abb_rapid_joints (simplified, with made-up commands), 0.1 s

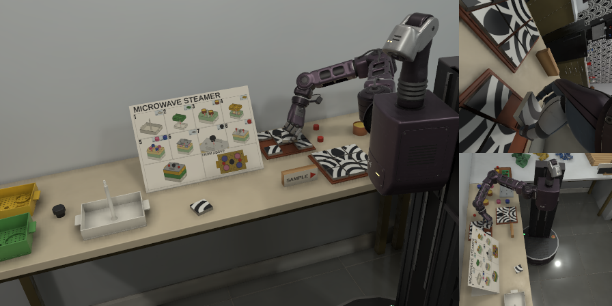R joints 81 117 -99 103 128 -60 -127, 261 -477 68, 44 -18 -88, 7 98 -17, 34, tips 13 7 105, 13 69 105, 6 38 52, -9 35 47, -18 35 43. Torso joints 620. Base. Camera 502 951 853, -1 -86 -50, -100 6 -8
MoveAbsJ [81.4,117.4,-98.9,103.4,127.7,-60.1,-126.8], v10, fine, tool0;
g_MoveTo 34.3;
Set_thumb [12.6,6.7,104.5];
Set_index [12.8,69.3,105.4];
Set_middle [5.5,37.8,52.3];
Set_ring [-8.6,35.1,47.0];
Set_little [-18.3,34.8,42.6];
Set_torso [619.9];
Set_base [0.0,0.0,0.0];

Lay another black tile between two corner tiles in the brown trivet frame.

MoveAbsJ [84.7,114.1,-103.3,96.9,131.1,-65.8,-141.6], v300, fine, tool0;
g_MoveTo 19.1;
Set_thumb [12.8,18.6,103.7];
Set_index [13.7,56.8,104.4];
Set_middle [5.5,37.9,52.2];
Set_ring [-8.9,34.5,47.7];
Set_little [-18.0,34.8,42.5];
